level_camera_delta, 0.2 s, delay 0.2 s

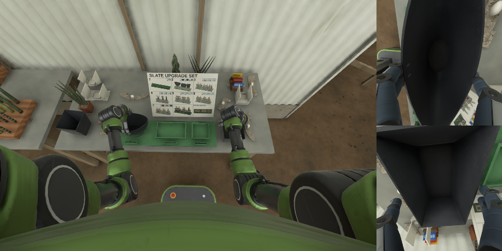R 274 895 438, 0 97 26, -100 0 2, 126, tips 0 -83 141, 12 82 142, -12 82 142. L -356 877 436, 0 100 1, 2 -1 100, 117, tips 0 70 146, 12 -65 147, -12 -65 147. Base. Camera 997, 0 90 43, 100 0 0

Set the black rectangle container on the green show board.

R500506500t500501501i500498501m500498501 L500504500500500500485t500482504i500519503m500519503
